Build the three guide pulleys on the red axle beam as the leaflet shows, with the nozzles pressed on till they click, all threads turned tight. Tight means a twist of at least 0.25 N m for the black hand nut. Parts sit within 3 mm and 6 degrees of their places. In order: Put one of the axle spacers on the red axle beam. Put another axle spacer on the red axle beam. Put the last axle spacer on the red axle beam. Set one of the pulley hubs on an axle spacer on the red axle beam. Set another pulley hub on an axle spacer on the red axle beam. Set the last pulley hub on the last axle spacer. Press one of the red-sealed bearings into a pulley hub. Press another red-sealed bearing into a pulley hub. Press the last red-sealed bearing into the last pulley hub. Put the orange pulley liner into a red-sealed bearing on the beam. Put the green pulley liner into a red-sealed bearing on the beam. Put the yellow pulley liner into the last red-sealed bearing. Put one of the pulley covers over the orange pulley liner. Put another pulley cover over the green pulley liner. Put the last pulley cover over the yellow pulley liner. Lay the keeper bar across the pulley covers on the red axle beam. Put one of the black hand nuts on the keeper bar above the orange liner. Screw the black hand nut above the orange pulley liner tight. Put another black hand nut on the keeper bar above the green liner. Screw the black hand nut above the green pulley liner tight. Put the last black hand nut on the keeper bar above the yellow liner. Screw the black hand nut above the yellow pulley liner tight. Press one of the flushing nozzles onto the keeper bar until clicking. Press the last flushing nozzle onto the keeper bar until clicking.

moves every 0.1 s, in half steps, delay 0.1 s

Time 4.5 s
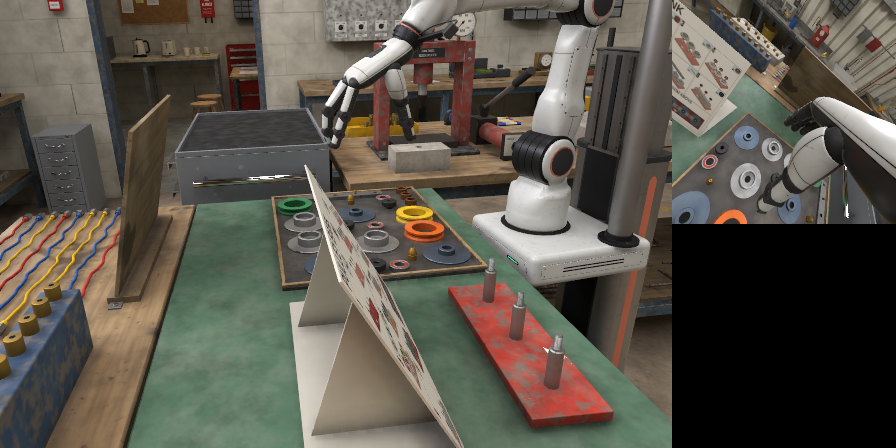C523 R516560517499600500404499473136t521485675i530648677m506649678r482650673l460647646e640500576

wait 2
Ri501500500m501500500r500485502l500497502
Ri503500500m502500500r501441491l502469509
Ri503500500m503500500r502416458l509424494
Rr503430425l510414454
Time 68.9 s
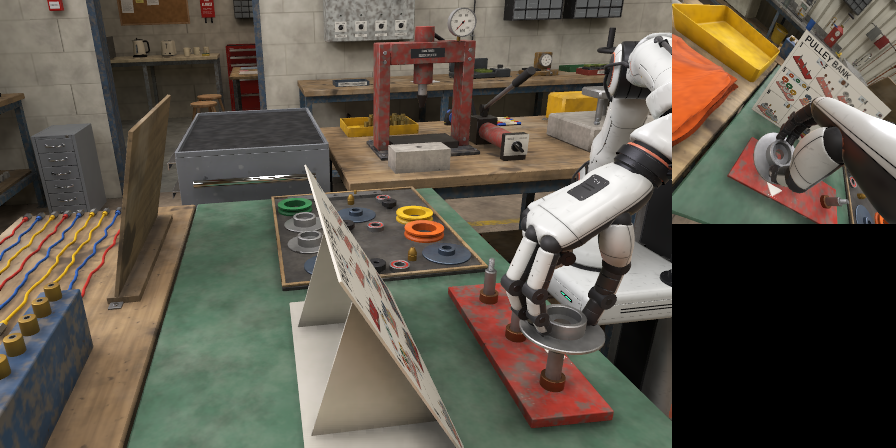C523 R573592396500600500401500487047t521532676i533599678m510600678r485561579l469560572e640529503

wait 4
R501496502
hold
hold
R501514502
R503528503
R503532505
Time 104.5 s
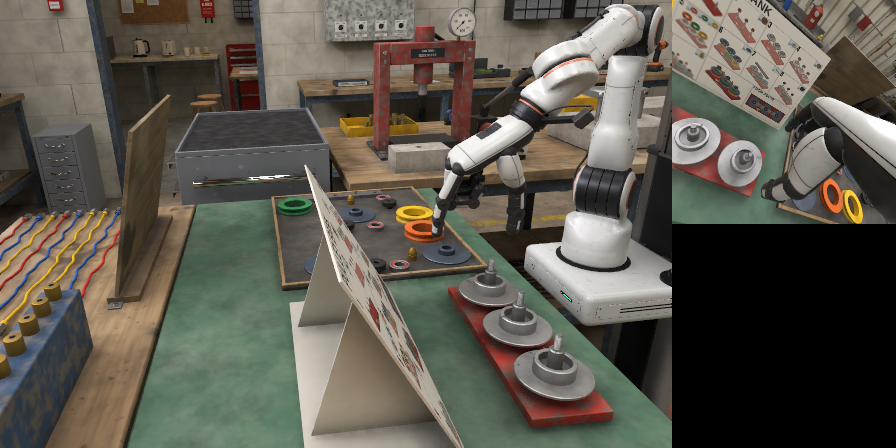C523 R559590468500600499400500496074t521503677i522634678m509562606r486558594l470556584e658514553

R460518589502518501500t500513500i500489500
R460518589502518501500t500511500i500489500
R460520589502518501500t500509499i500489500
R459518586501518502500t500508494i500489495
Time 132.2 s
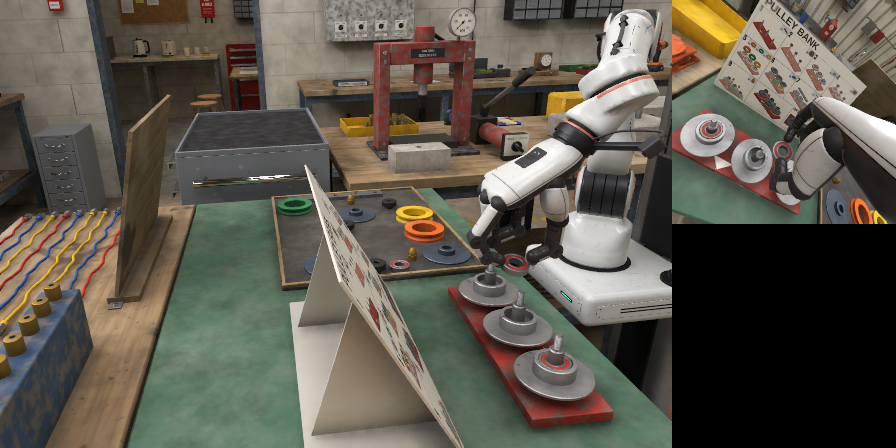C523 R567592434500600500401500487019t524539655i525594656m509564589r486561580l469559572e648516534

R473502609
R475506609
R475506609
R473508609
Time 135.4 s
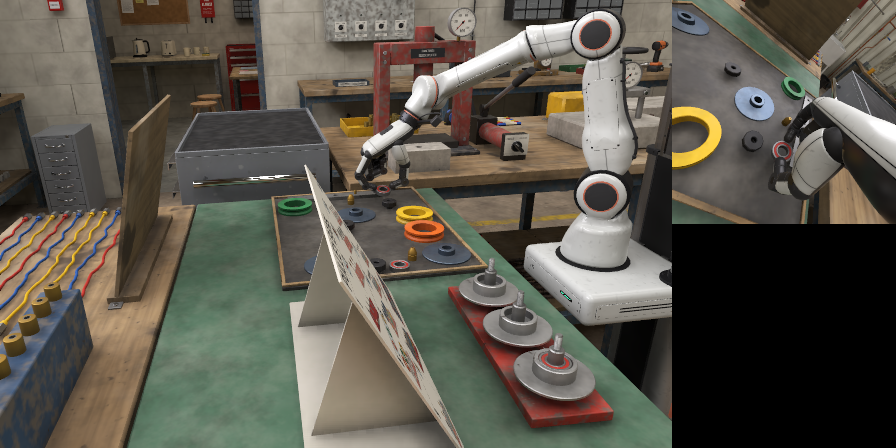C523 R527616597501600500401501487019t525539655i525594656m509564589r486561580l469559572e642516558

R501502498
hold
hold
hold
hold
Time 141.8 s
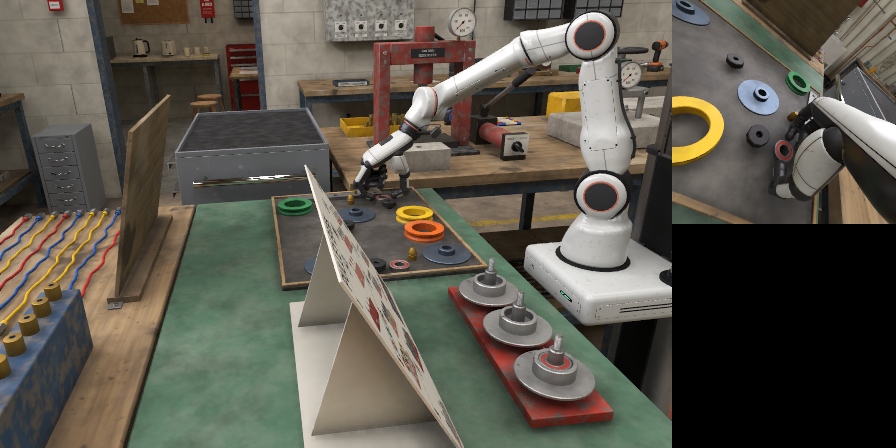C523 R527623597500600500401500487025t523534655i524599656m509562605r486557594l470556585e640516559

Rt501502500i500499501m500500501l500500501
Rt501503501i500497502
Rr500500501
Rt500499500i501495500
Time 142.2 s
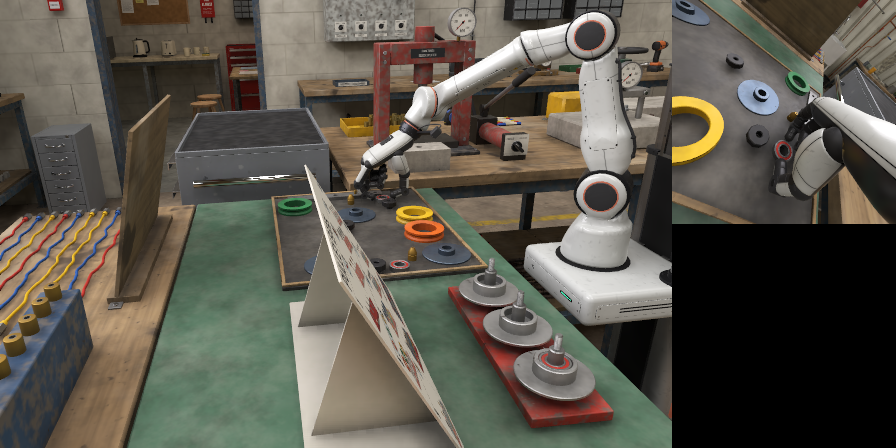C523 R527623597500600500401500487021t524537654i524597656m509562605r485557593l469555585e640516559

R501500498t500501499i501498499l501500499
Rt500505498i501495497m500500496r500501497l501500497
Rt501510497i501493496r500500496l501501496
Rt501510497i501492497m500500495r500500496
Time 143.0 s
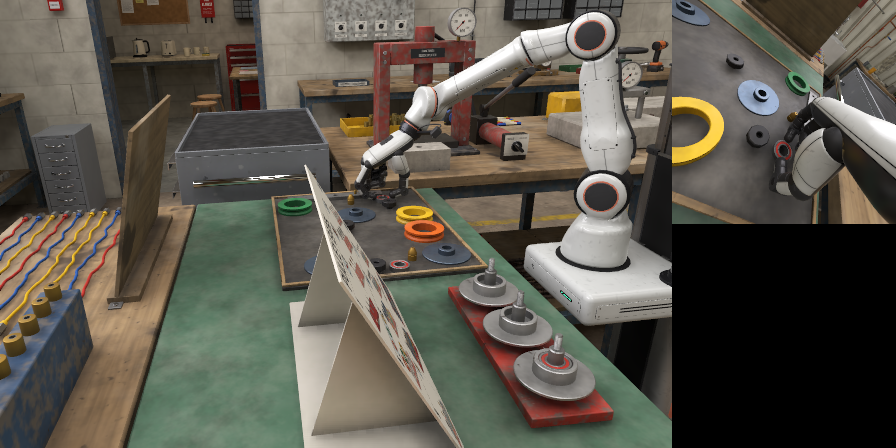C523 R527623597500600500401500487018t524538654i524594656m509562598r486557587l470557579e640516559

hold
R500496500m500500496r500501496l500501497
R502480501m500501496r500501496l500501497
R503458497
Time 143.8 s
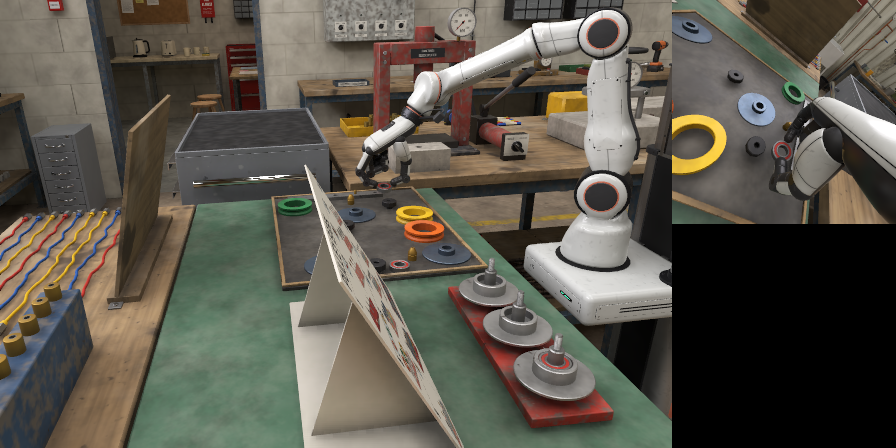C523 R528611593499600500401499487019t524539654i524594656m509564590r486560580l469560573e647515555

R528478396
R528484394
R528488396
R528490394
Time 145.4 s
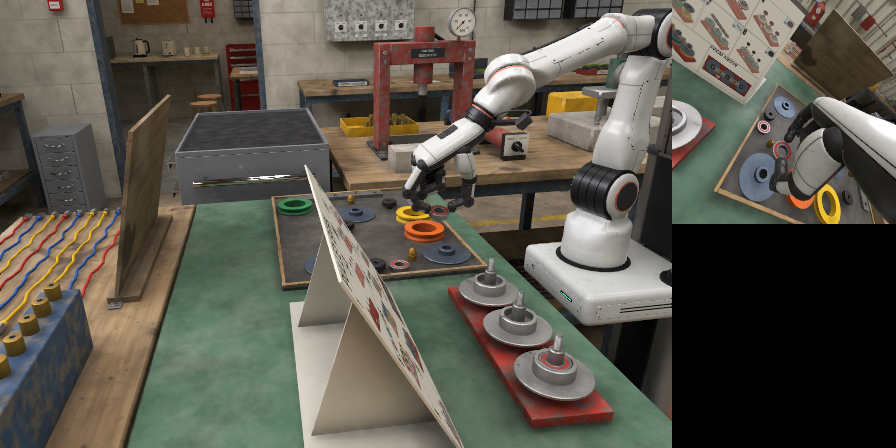C523 R550598501499600501401499488019t524539654i524594656m509564589r486560580l469560572e672516559

R526488395498498499500
R526490395
R526490395
R525488397
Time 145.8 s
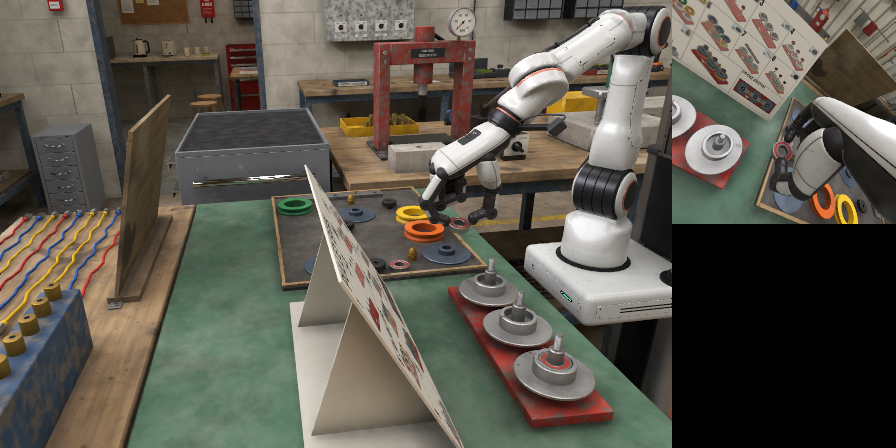C523 R556595478499600501401499487019t524539654i524594656m509564590r486560580l469560572e663515556

R527490397
R526490401
R522490407
R522492417
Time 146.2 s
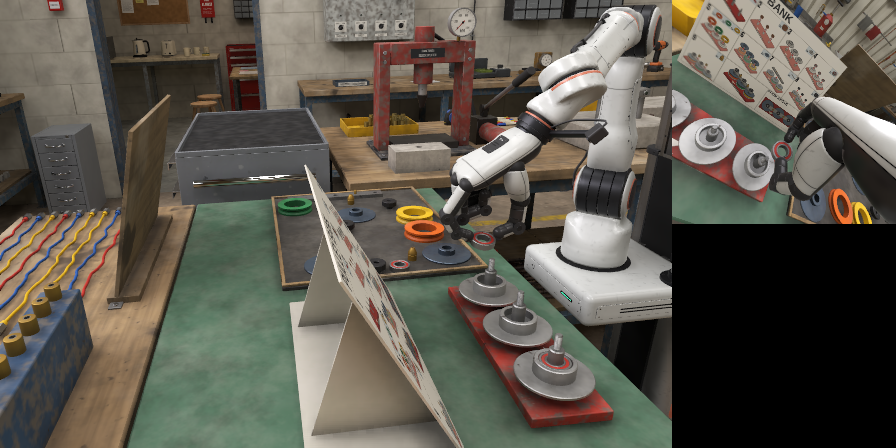C523 R562593455500600501401500487019t524539654i524594656m509564590r486560580l469560572e654514547

R518496428
R516496438
R513500448
R513502454
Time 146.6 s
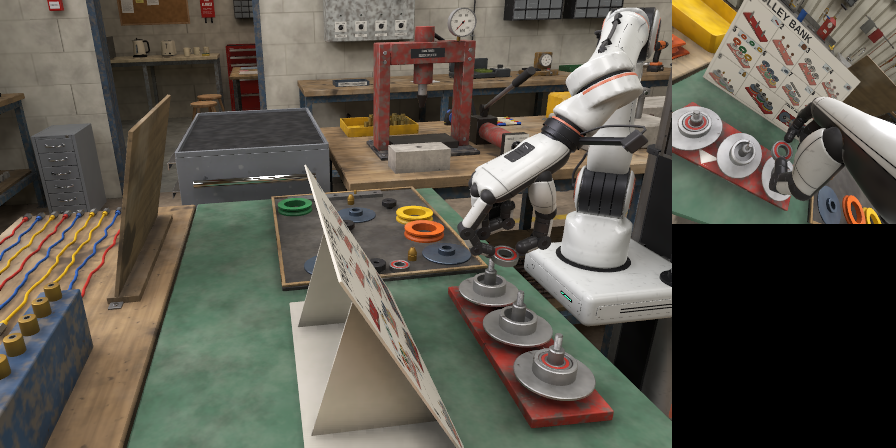C523 R566592438500600501401500487019t524539654i524594656m509564590r486560580l469560572e648516536

R510506463
R508506471
R506508479
R504510485
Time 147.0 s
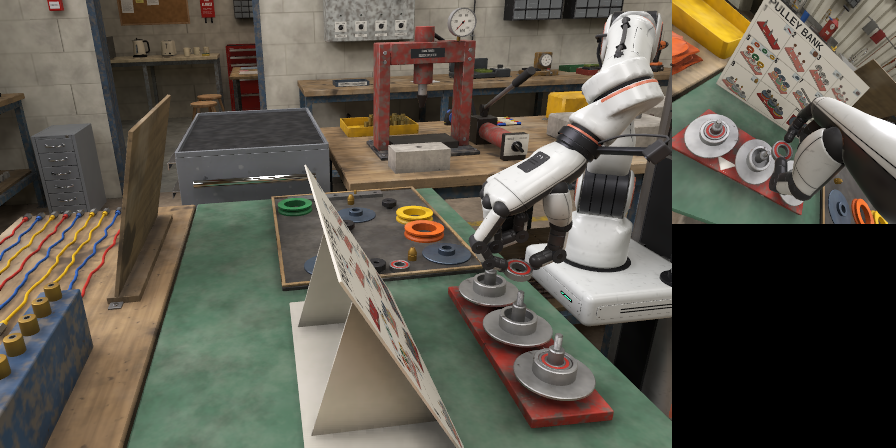C523 R568594429500600501401500487019t524539654i524594656m509564590r486560580l469560572e646517530

R502510492
R503508497
R502508499
R502506501
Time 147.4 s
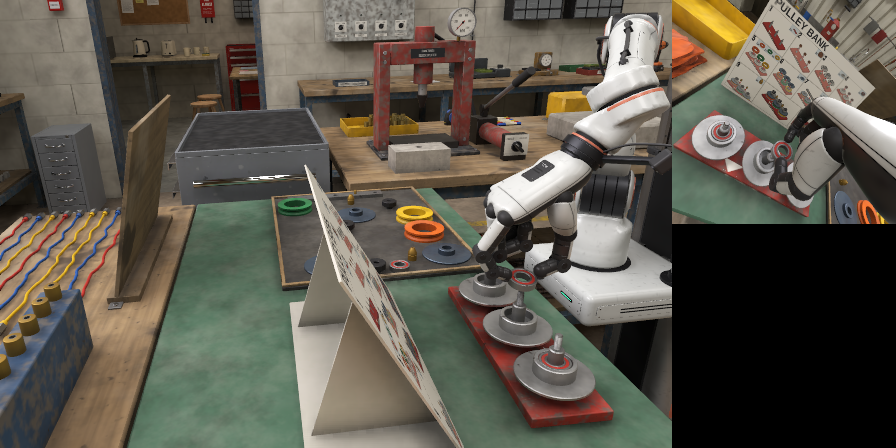C523 R568596426500600500401500487019t524539654i524594656m509564590r486560580l469560572e645518528

hold
hold
hold
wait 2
R498498506
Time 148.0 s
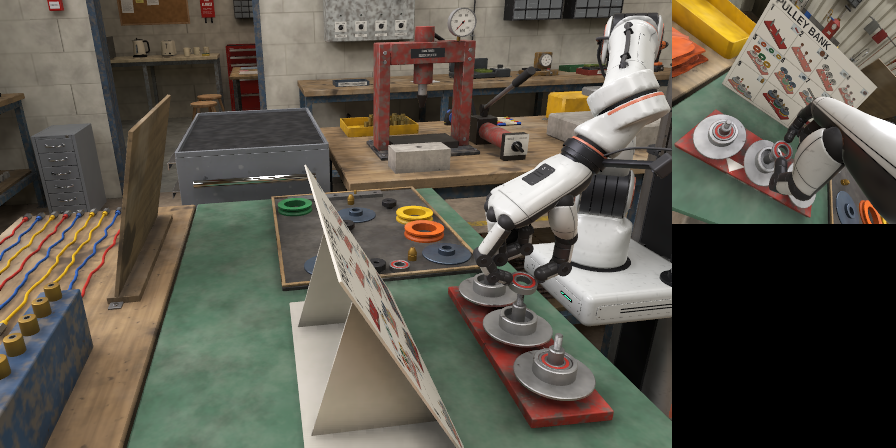C523 R569597426500600500401500487019t524539654i524594656m509564590r486560580l469560572e645518528

hold
hold
hold
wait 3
R501516502489500495500
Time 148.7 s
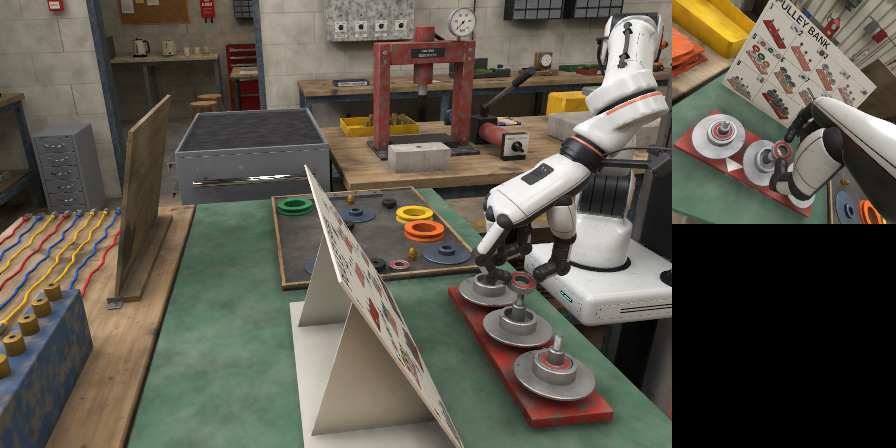C523 R568597426500600500401500487019t524539654i524594656m509564590r486560580l469560572e645518528

R503532503478500490500
R503534505481500493500
R501526504492500498500
R501522502
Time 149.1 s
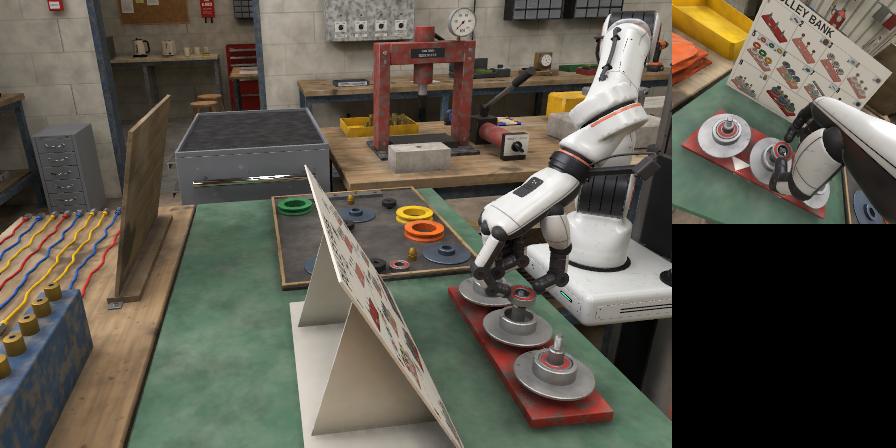C523 R569603426505599490401504486019t524539654i524594656m509564589r486560580l469560572e646517531

R501516502
hold
hold
hold
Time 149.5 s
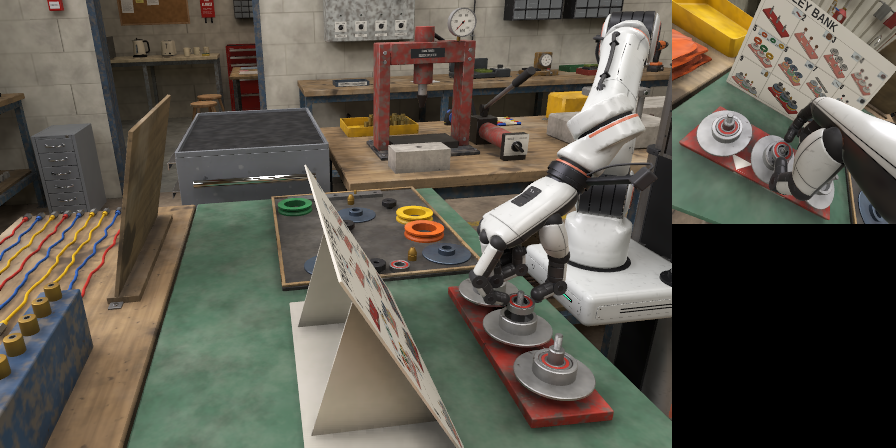C523 R569606426505599489401503486019t524539654i524594656m509564589r486560580l469560572e646517531

hold
R501510502
R501520502
R501522502
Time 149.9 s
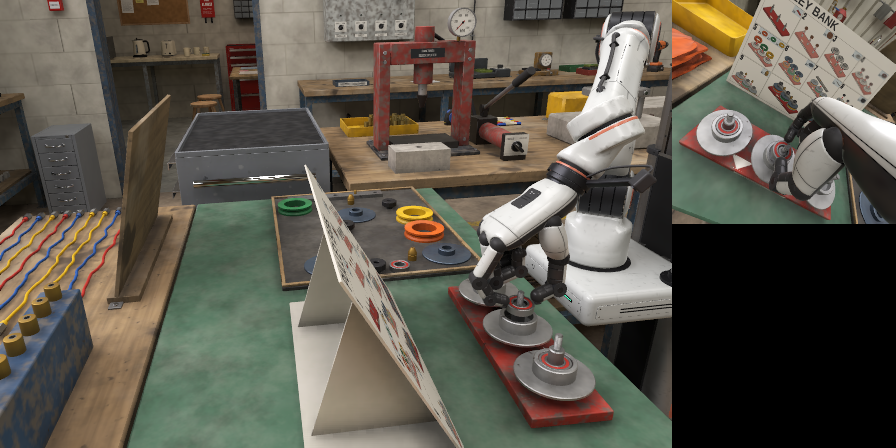C523 R569609426505599490401504487019t524539654i524594656m509564589r486560580l469560572e645517530

R502514501
R502512501
R502512501
hold
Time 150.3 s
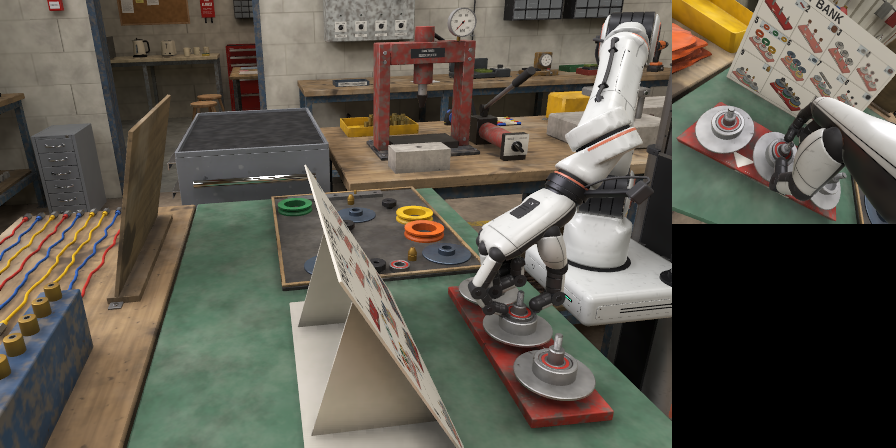C523 R569611426505599489401504487019t524539654i524594656m509564590r486560580l469560572e645517529

R501504502
hold
hold
R502500501t501505498i500496499
R502498501t499500500i500499500
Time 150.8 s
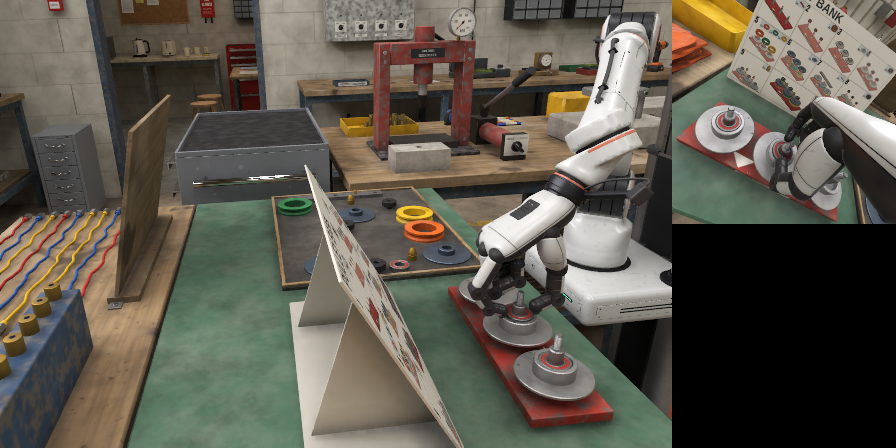C523 R569612426505599489401503487019t524539654i524594655m509564589r486560580l469560572e645517529

R502496501t500499500i500501500
Rt500498500i500502500
R499494502t500497500i500503500
R499494502t499495500i499504500m500499502r500499501l500499501
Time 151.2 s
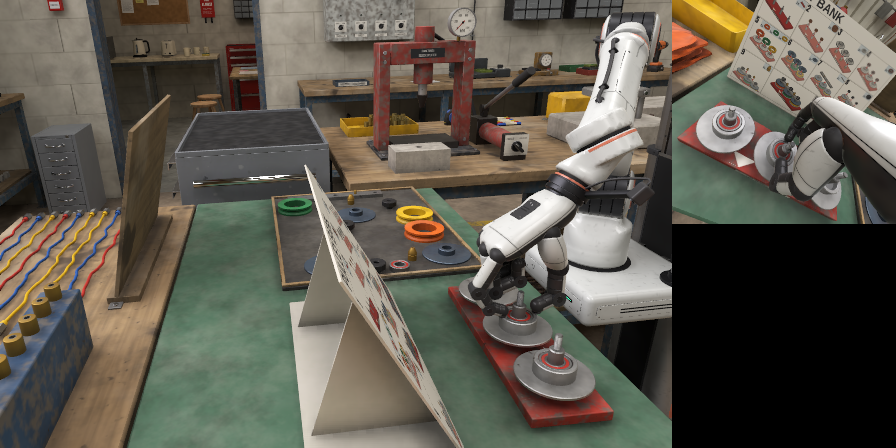C523 R569611426505599489401504487021t524538654i524596656m509564590r486560580l469560572e645517529

Rm500498506r500497504l500500503
Rt500497500i500503500m500498510r500498509l501497507
Rm500499510l501498504
Rm500500508r500500504l501497507
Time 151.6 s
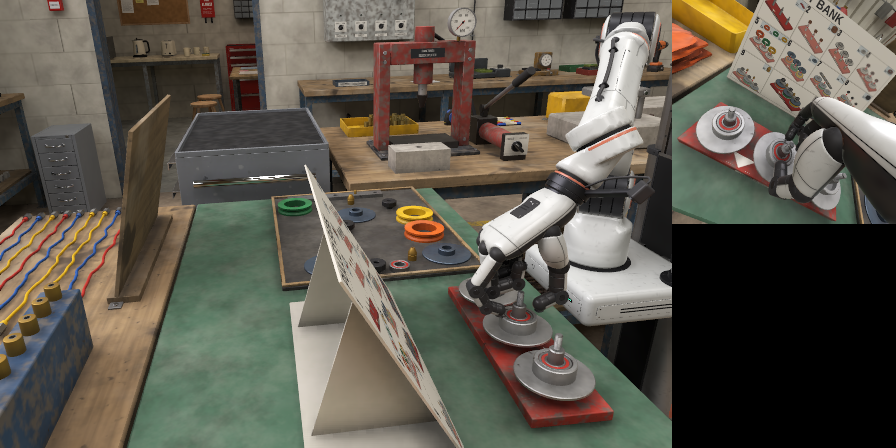C523 R569611426505599489401504486026t523533654i524600656m509562598r486557586l469558578e645517529

Rm500500505r500500503l501499505
Ri499500501m500500503r500500503l501498504
R501492502m500500502r500500503l501500502
R501470502r500500503l501500502
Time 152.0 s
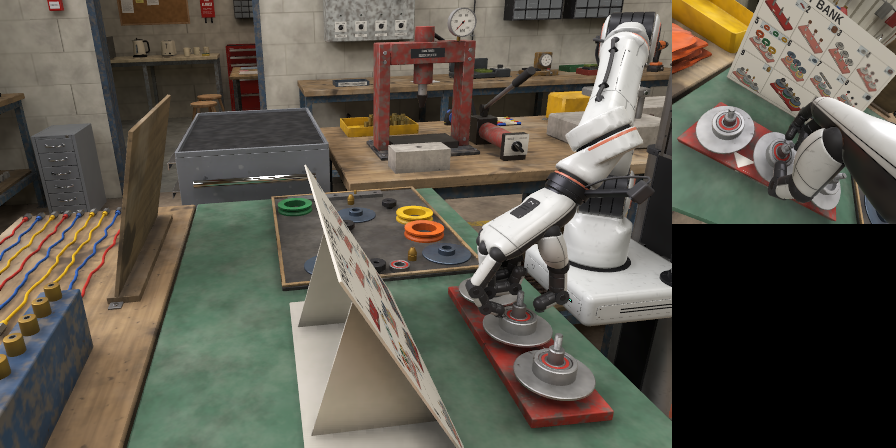C523 R569611426505599490401504487027t523533654i523601656m509562604r486557591l470555583e645517529

R498446506
R490428520504504501500r500500502
R478424540508510502500
R463448564510516503500
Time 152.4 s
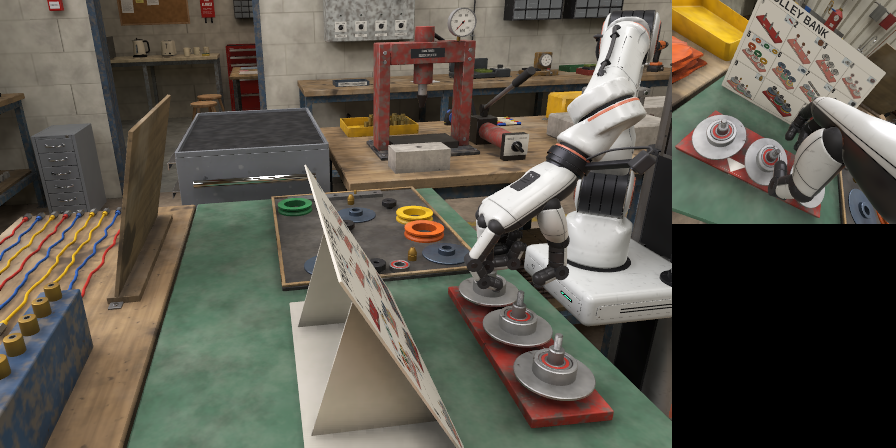C523 R567599429504600491401503489027t523533654i523601657m509562605r486557594l470555585e646517532

R451480586512522503500
R445500597512524503500
R445504597512524503500
R445508599508524502500
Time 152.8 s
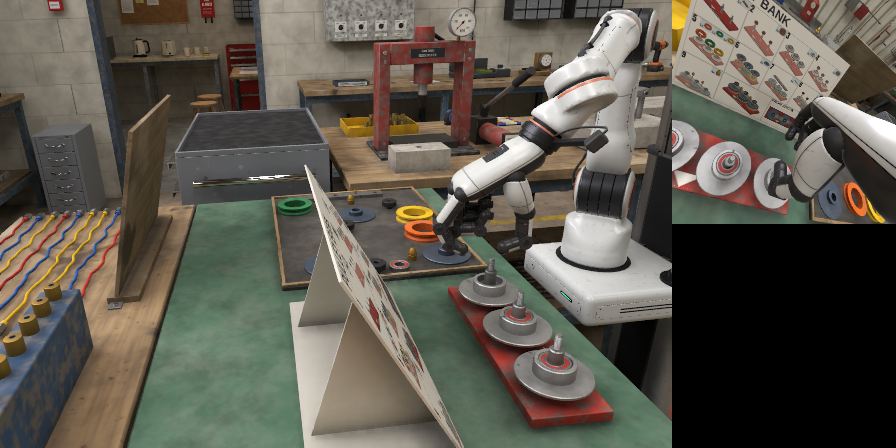C523 R557594447501600497400501505027t523533654i523601657m509562605r486557594l470556585e647516537

R445510599504524501500
R447518599504526501500
R447526597503530503500
R449532592501530502500
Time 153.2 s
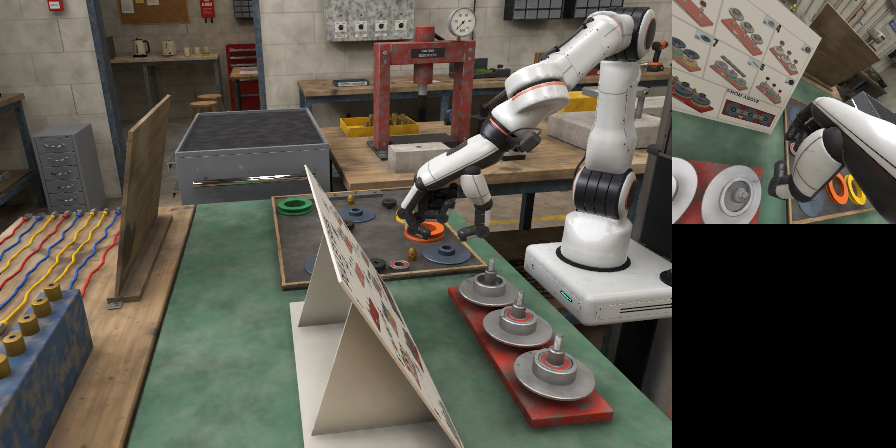C523 R545598468501600499403501524027t523533654i523601657m509562605r486557594l470556585e647515540

R453534586502526501500
R460538574504522501500
R467536559503518503500
R477536545501514502500
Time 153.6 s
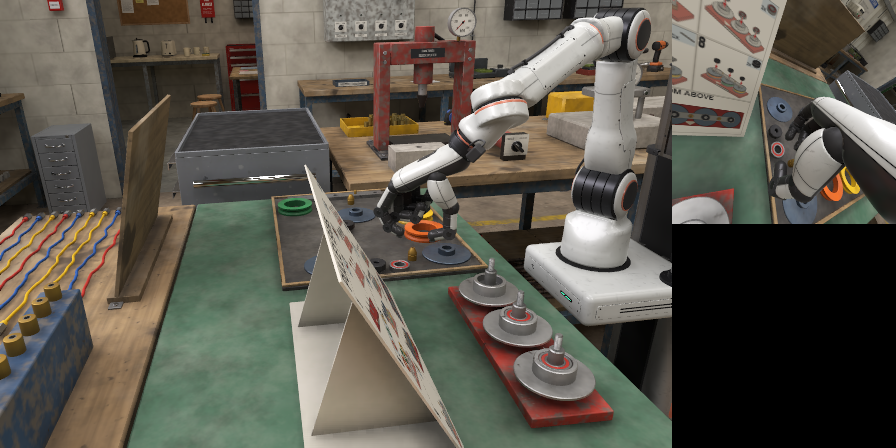C523 R535605485500600499409501541027t523533654i523601657m509562605r486557594l470556585e645515541

R485532531502510501500
R490526520
R495522511502504501500
R500514506
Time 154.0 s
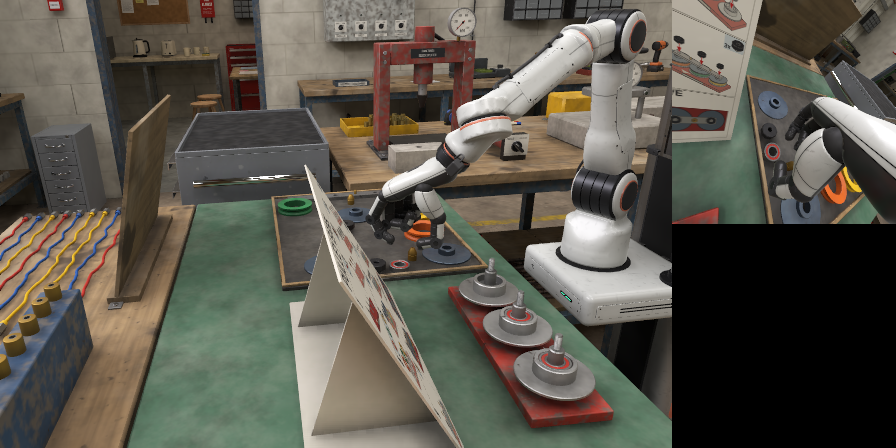C523 R532612491501600500412501547027t523533654i523601657m509562605r486557594l470556585e642516540

R501508502
hold
R501500502
hold
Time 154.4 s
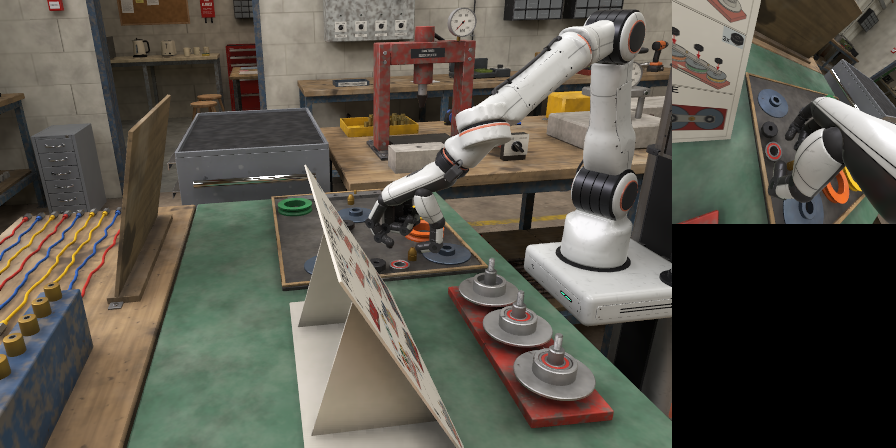C523 R532614491500600500412500548027t523533654i523601657m509562605r486557594l470556585e641516539

hold
hold
R491512502t500498502i500501501
R485528500
R487538501
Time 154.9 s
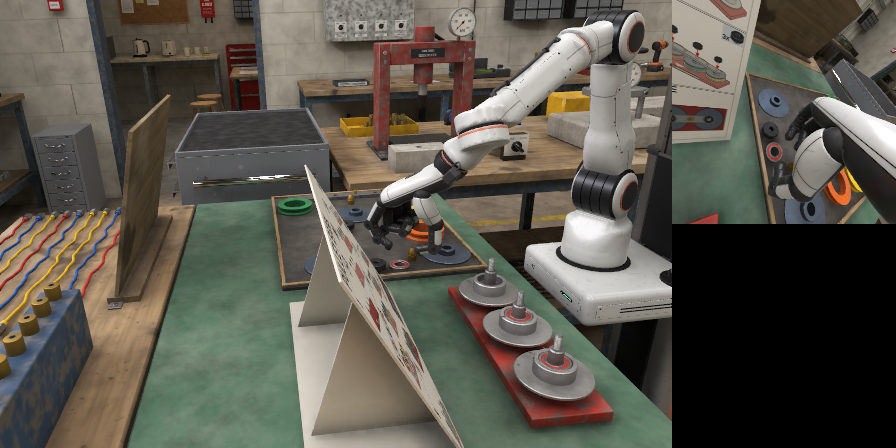C523 R530616491500600500412500548028t523532655i523601657m509562605r486557594l470556585e641516538

R496534501499500502500t500502499i500498499
R501526502t500503499r500500499l500500499
R501518502t500502499r500499500
R501508502t500503499i500498499r500500499
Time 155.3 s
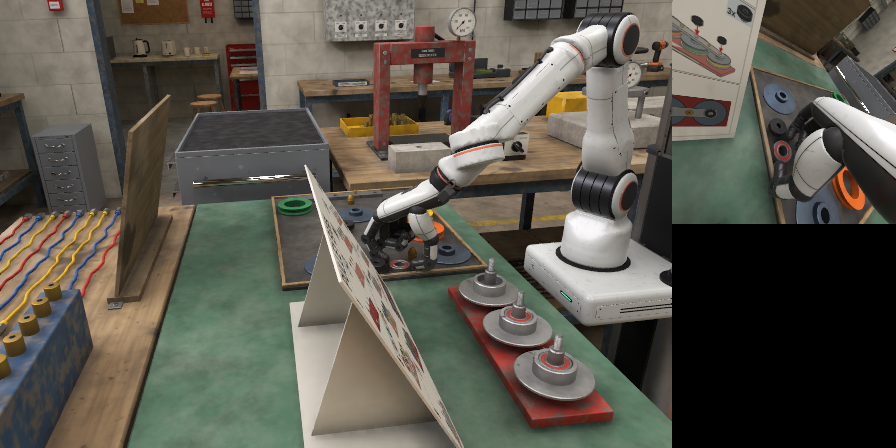C523 R529623491500600500412500548026t523533655i523600657m509562605r486557593l470556585e637517536

Rt501507499i501493498m500500496r500501496l501501497
Rt501500500i500500499m500500501r500500501l500500501
Rt501502501i500499501m500500501r500500502
Rt500501500i500499500r500500502l500499502
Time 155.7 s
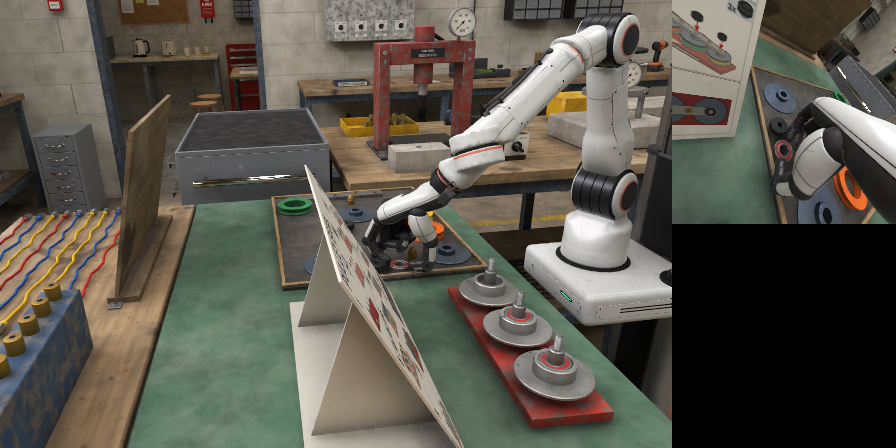C523 R529623491500600500412500548022t524536654i524597655m509562604r486557593l470556584e637517536

Rt500503499i500496499m500500497r500501497l501500498
Rt500504499i501495498m500499495r500500496l501501496
Rr500500496
Ri500496500m500500496r500500496l501501496
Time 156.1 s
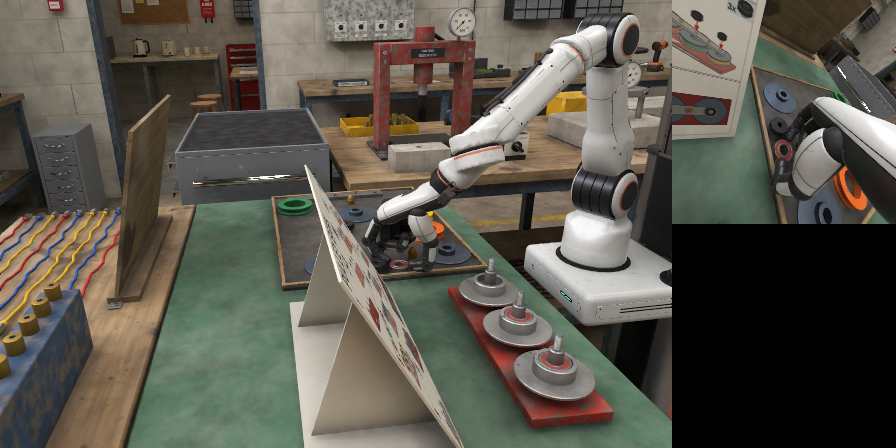C523 R529623491500600500412500548019t524538654i524595655m509561601r486557590l470556582e637517536

Ri500497500m500501496r500501496l500501497
R501496502
R501480502m500500499r500501499
R502458501500498500500
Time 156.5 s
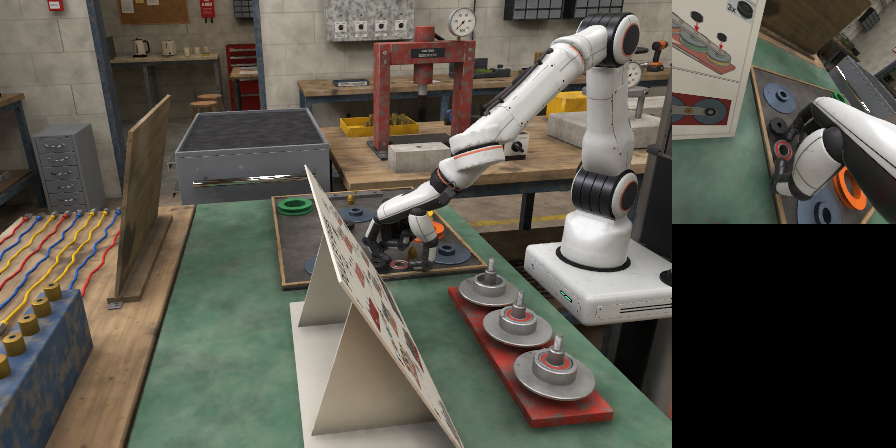C523 R529623491500600500412500548019t524538654i524595656m509562597r486558586l470557578e637517536

R508430494500496500500t501504499i501497499
R519418485500492500500i501497499
R536426467500482500500t500499501i500499501m500500508r500499507l501498506
R533460470500484500500t500502502i500497502
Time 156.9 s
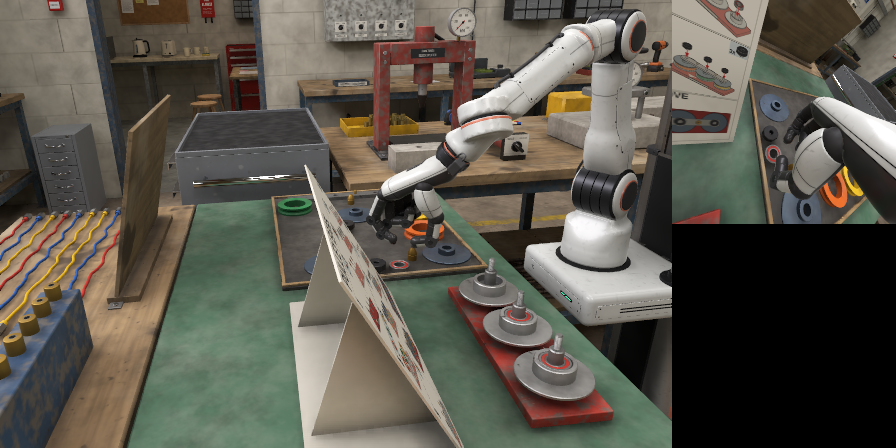C523 R532608489499600500410499543012t524542653i525591655m509562598r486558587l470557579e642516539

R514488487t500503501i500497501
Ri500495500
R499498502500500500500t500504500i500495500
Ri501495500
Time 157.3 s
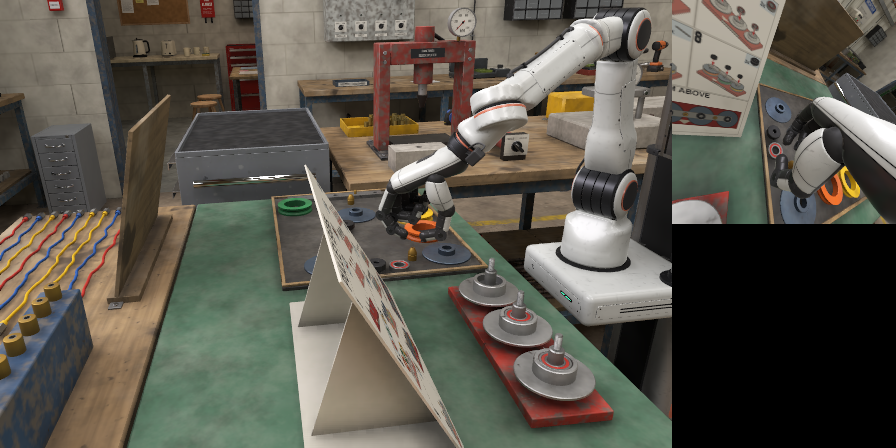C523 R535605486499600500408499538008t525545654i525587657m509561605r486557593l470555584e645515541

Rt500503500i501495500
R501500502t500503500i501495500
Rt500503500i500495500
Rt500504500i500495500
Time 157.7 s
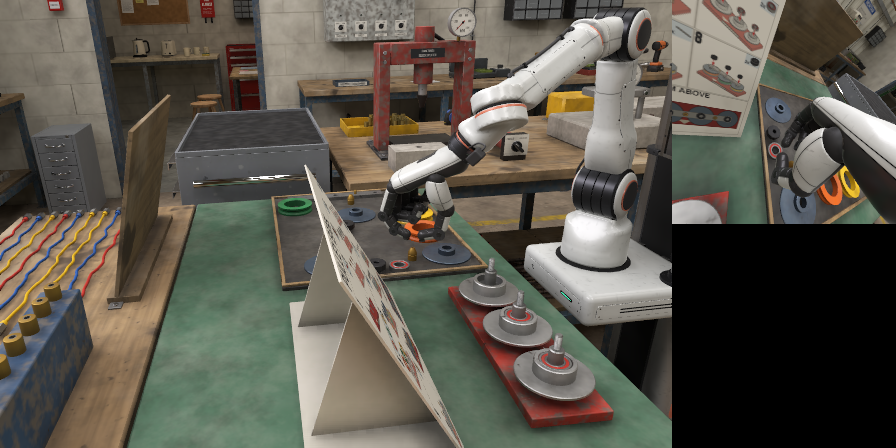C523 R535605486499600501408499538002t524548655i526581657m509562605r486557593l470555584e645515541

Rt500504500i500495500
Rt500504500i501495500
Rt500501500i500502500
R498502506500506500500t500494500i499510499
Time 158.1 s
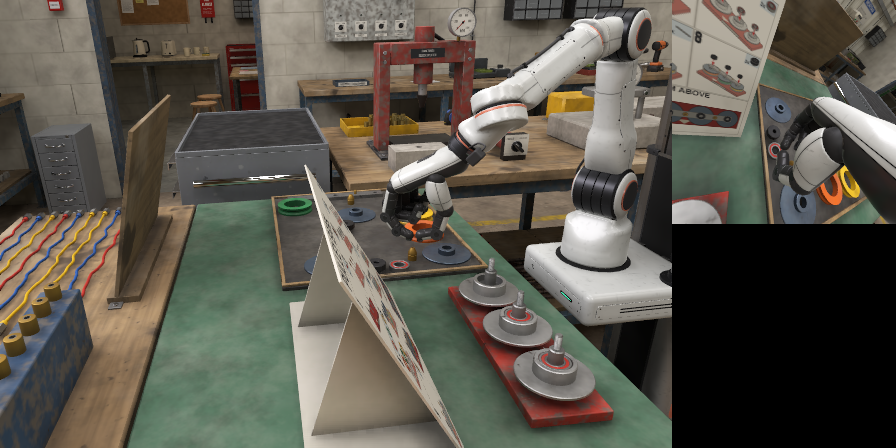C523 R535605486499600501408499538000t524553655i527576657m509562605r486557593l470555584e646515541

R496510513499512498500t500488500i498516499
R495520517499518498500t499483502i497517499
R493528517500520500500t498485501i497516501
R494530513500518500500t499490501
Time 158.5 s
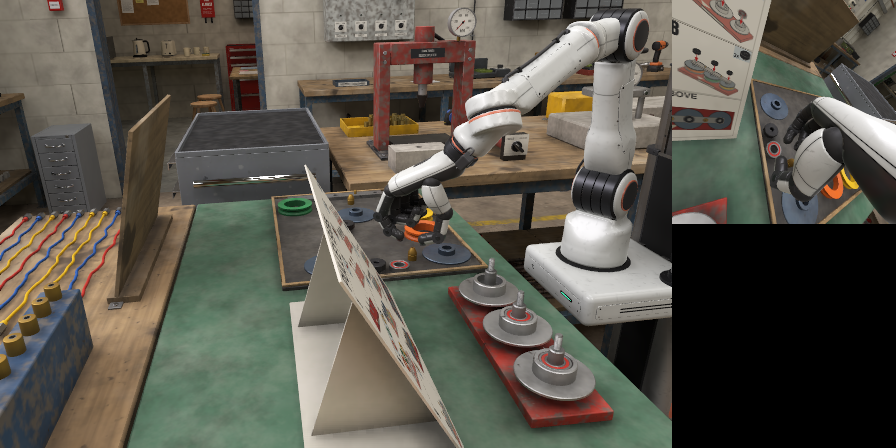C523 R534608488500600500412500548018t524539656i524594656m509562605r486557593l470555584e644516540

R495526509500512500500
R498518508500506500500t500498500
R501514504500504500500
hold
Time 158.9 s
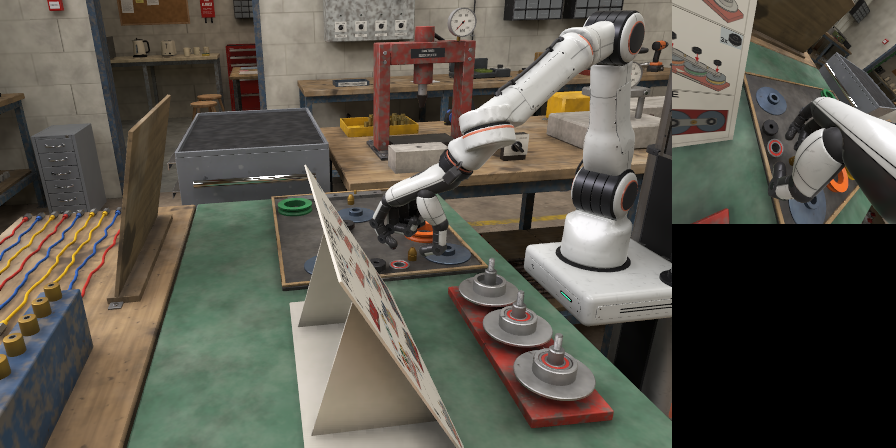C523 R533614490500600500416501555029t523531656i523602657m509562605r486557593l470555584e640517537

hold
hold
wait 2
R488506505500492500500
R479514509500486500500
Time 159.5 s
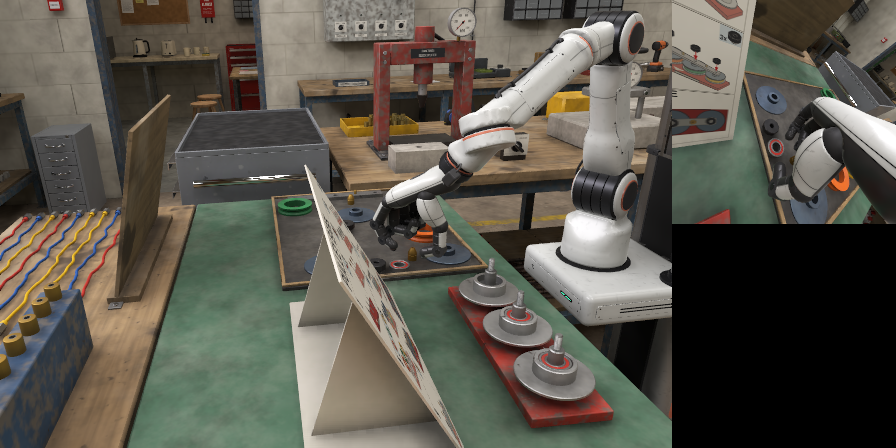C523 R533614489500600500417500555029t523531656i523602657m509562605r486557593l470555584e640517537

R480528511500488500500
R488536507499492502500t500503499i500498499
R495534505t500503500
R499522504t500502499
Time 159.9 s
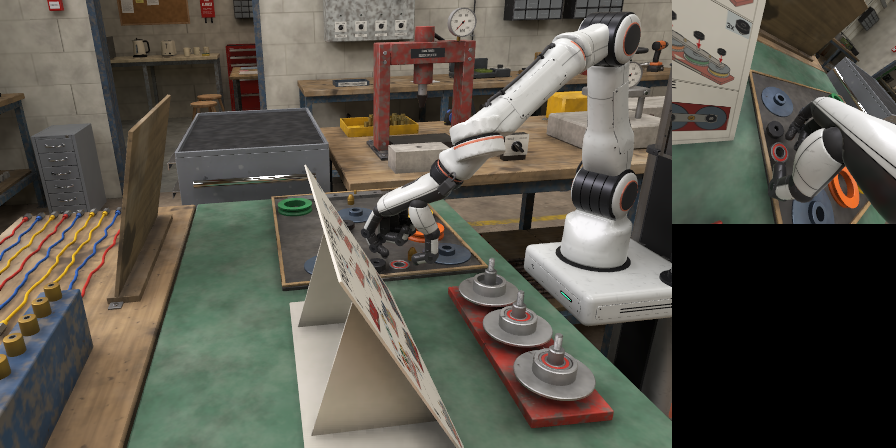C523 R529620491500600500412500548029t523531656i523601657m509562605r486557593l470555584e638517536

R501510502t500502499i500498499
R503502503500500500500t501505498i501494498m500500496r499500496l500501497
Rt501500500i500499500m500500501r500500501l500500501
R501500502t501502501i500499501m500500501l500500501
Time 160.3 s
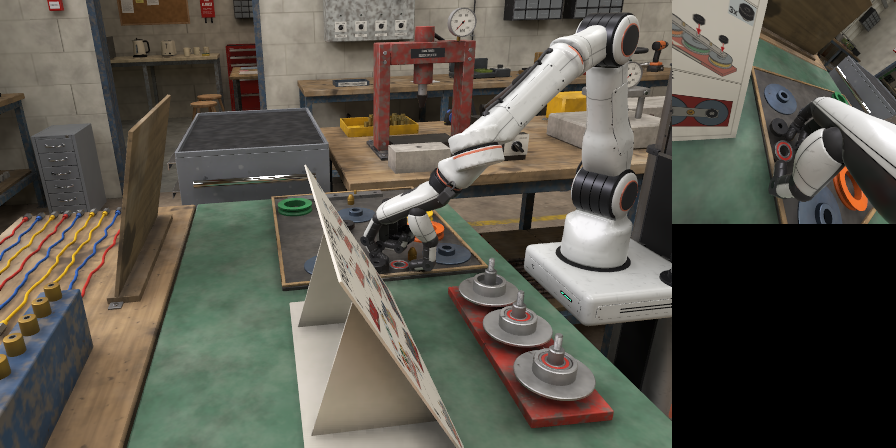C523 R529623491500600500412500547023t523535654i524598656m509562604r486557592l470555584e637517536

Rt501504501i500501501
hold
hold
Rt500501499i500496499m500500499r499500499l500500499
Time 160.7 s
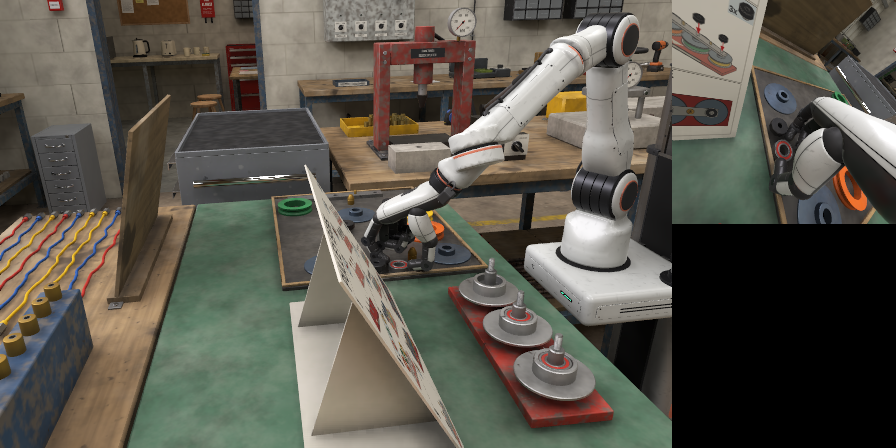C523 R529623491500600500412500548020t524538655i524598656m509562605r486557594l470555585e637517536

Rm500500497r499500496l500501497
Rt500501499i501495499m500500496l501500496
Rt500502499m500500496r500500496l501501496
Rt500503499m500500496r500501497
hold
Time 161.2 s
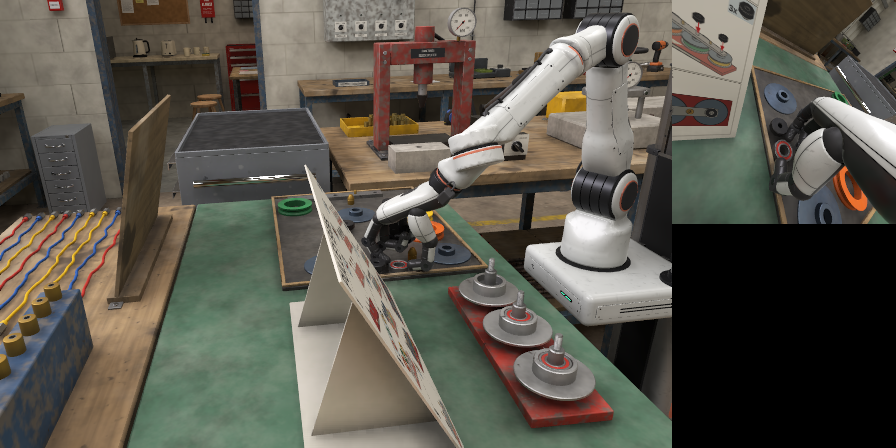C523 R529623491500600500412500548019t524538654i524595656m509562601r486557590l470556581e637517536

hold
R501480502
R502456501t500504499i500495499m500500498r500501498l500500498
R508428494500496500500t500505499i500496499m500501497r500501497
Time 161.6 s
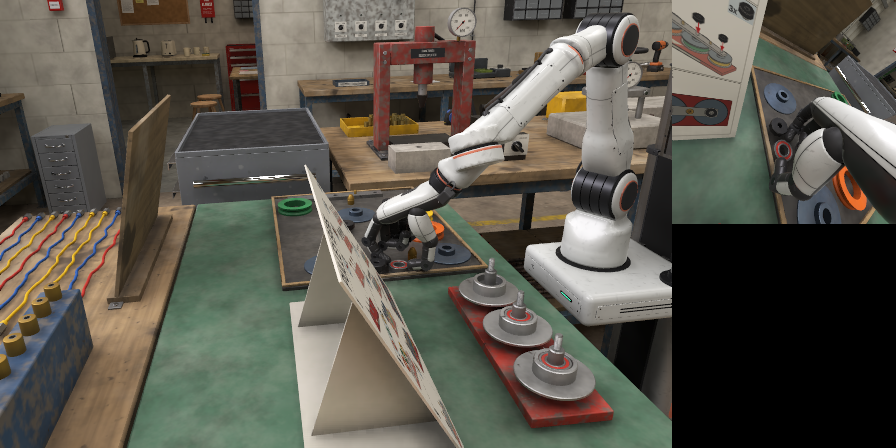C523 R529622491500600500412500548018t524539654i525594656m509562599r486558588l470557580e637517536

R519418485500490500500t501505499i501495498r500501497l500501497
R540424468500480500500t501504500i501496499m500501497r500501497
R559440452500472500500t500498502i500500502m500499510r500498508l501498507
R543466465500480500500t500501502i500498503m500499510r500498509
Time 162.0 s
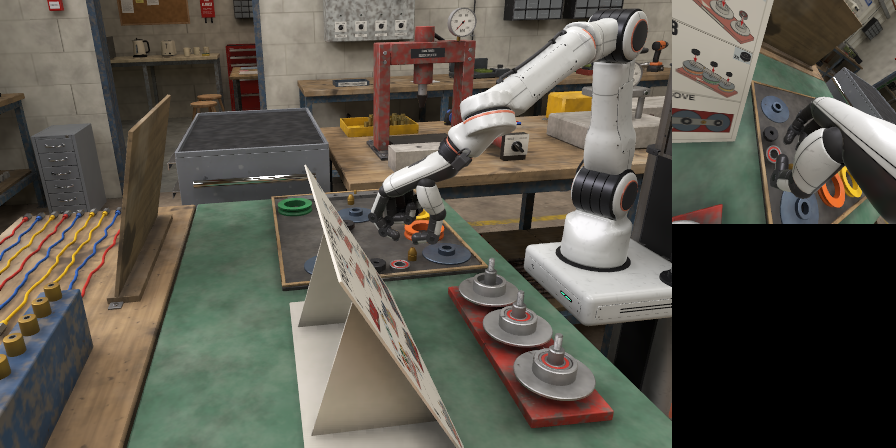C523 R533606487500600500409500540010t525545653i525589654m509563595r486559585l469558577e644515541

R516490488t500502501i500497502
Rt500505500i500495500
R499500502499500498500t500505500i501494500
Ri501495500
